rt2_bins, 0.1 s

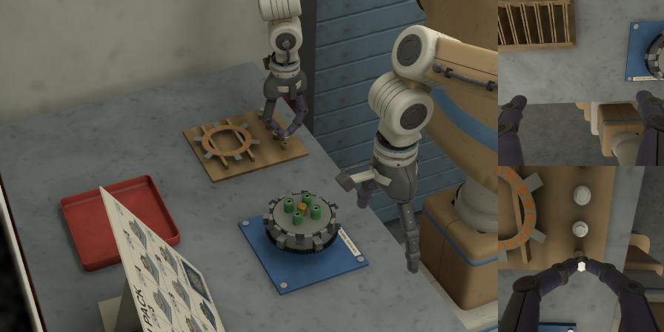R 273 -350 58, 0 0 -100, -100 0 0, 6, tips 0 -11 146, 0 12 147. L 346 170 249, 0 0 -100, 0 -100 0, 126, tips 0 75 146, 0 -74 147. Base. Camera 862 920 1128, -28 -71 -64, -92 39 -3

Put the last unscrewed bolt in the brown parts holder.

0 129 128 126 128 128 128 255 128 128 128 128 128 128 128 128 128 128 128 128 0 128 128 128 128 128 128 128 128 128
